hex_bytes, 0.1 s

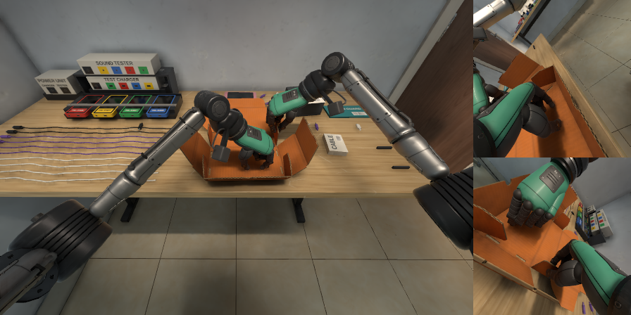R 127 345 471, 1 97 24, -100 0 2, 0, tips 15 42 124, 17 54 125, 6 44 70, -10 40 62, -21 40 56. L 52 378 344, -2 99 14, -100 -1 -4, 16, tips 15 -25 124, 15 -67 125, 6 -44 74, -10 -40 66, -21 -39 60. Base. Head 0 31. Camera 1197, 0 71 71, 100 0 0

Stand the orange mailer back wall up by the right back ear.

8627FA7D07FE7A6806FFF80D7FC7FD8008008008008017EB8017FF7EC800800800800800800800800800D0C8008008008027EB7FD800800800800800800800800800800800800800800
